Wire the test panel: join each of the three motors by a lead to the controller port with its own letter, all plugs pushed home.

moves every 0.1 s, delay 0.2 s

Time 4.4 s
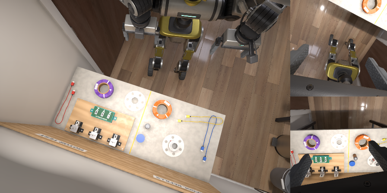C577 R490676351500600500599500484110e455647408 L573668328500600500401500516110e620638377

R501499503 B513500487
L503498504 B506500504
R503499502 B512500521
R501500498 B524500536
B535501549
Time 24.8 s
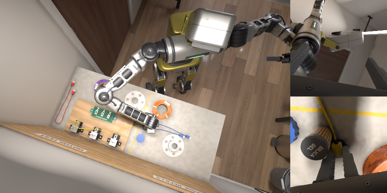C577 R506796272500600500503500600016e447712303 L652696344403477489525407473110e673730411

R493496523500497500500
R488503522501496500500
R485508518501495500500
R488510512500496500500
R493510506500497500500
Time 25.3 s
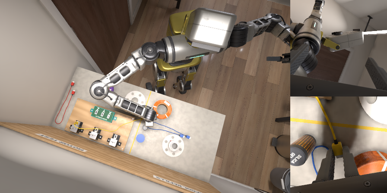C577 R501795283500600500497500600016e441711311 L652696344403477489525407473110e673730411

R497507502
R499505500500500500511
hold
hold
hold
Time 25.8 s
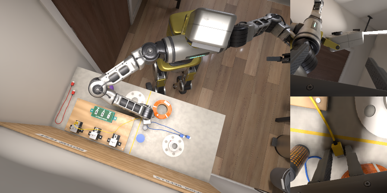C577 R499799285500600500494500600027e440712312 L652696344403477489525407473110e673730411

R500499500
R500495500
R499490500500500499503
R495484500500500494500
R491480500500500488508
R486479500501500482500
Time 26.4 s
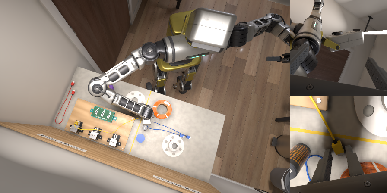C577 R499796285502600500494500600027e438710316 L652696344403477489525407473110e673730411

R484481500501500478509
R487487499500500482500
R492492499500500489500
R496496499500500494500
hold
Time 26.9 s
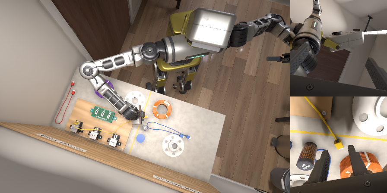C577 R492786284533594502495500600036e430707335 L651696344403477489525407473110e673730411

hold
hold
R503503501501498498500
R505507501501497495493
R507513500501495489500
